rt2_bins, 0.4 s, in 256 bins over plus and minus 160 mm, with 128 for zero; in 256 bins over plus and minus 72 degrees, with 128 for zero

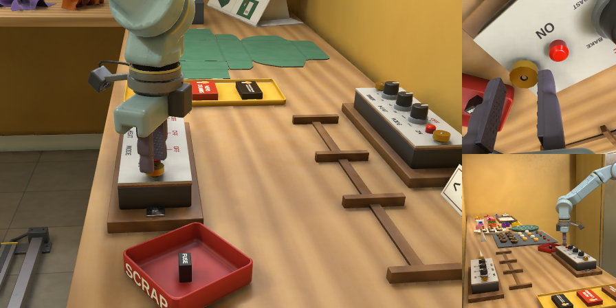R 566 -103 89, 0 1 -100, 40 92 1, 31. Camera 571 -777 398, 12 90 -42, 99 -12 3

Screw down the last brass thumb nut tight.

0 118 128 128 127 128 215 146
